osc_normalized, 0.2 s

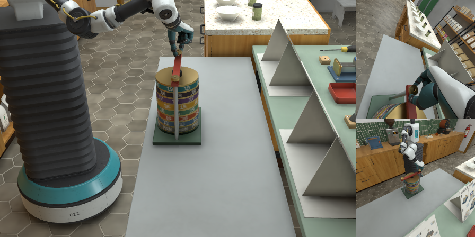R 513 -508 272, -1 -1 -100, 73 69 -1, 12, tips 15 28 124, 15 64 126, 7 45 63, -10 43 56, -22 42 51. Base. Camera 168 -1889 878, 20 82 -54, 97 -25 -2

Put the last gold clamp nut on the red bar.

[-0.001, 0.004, 0.002, 0.010, -0.001, -0.493, 1.00, -0.004, -0.012, 0.007, -0.006, 0.019, 0.007, 0.000, 0.000, 0.000, 0.000, 0.000, 0.000, 0.000, 0.000, 0.000, 0.000, 0.000, 0.000]
